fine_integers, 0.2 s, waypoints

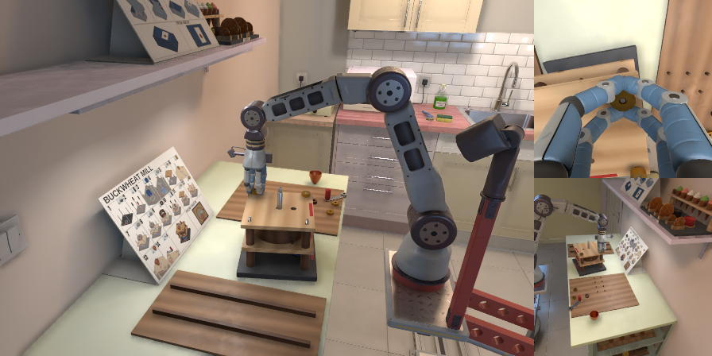R 849 11 194, 0 0 -100, 4 -100 0, 0, tips 19 -3 145, 18 5 145, -18 5 144, -18 -5 145. Base. Camera 552 1035 746, 22 -88 -43, -97 -25 1
84898,1057,19412,-31378,-569,10,0,1946,-335,14533,1842,469,14520,-1842,543,14438,-1842,-454,14521,0,0,0

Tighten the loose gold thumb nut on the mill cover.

85008,1033,19615,-30326,8119,6,0,1820,617,14046,1842,-1131,13648,-1842,-779,13760,-1842,1185,13630,4,-9,1
